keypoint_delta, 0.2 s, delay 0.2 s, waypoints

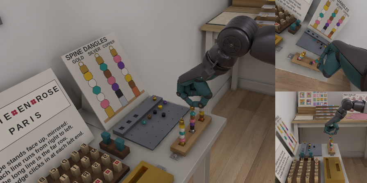R 106 401 564, 3 100 -7, -67 7 74, 0, tips 18 40 103, 20 52 102, 7 33 73, -8 29 66, -17 31 58. Base. Camera 1300, -5 51 86, 99 11 0

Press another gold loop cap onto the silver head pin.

R499506503504500496498501502t501504498i501496498m500500500r500500499l501500501 B500500500
